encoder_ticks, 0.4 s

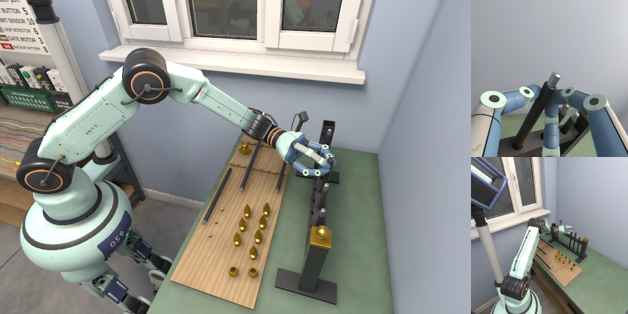R joints -34 46 83 -111 73 -130, 693 201 322, 87 -50 0, -50 -86 -7, 8, tips 0 -21 146, 8 5 143, -3 5 145. Torso joints 304. Base. Camera 646 -309 787, -27 69 -67, 95 32 -5
1664,2575,2994,785,2883,572,8,0,-21,146,8,5,143,-3,5,145,304,0,0,2048

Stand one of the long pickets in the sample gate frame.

1664,2585,2993,782,2886,581,6,0,0,136,-10,-6,130,16,-13,128,304,0,0,2048
